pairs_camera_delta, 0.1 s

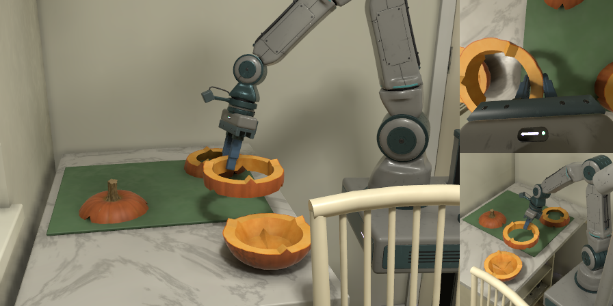R -4 23 1335, -23 96 14, -37 -22 90, 25. Base. Camera 588, 0 -94 -33

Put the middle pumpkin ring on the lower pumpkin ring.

position x=-7 y=+12 z=-42 rotation rx=-0.5 ry=-13.2 rz=-4.5 grip=-25
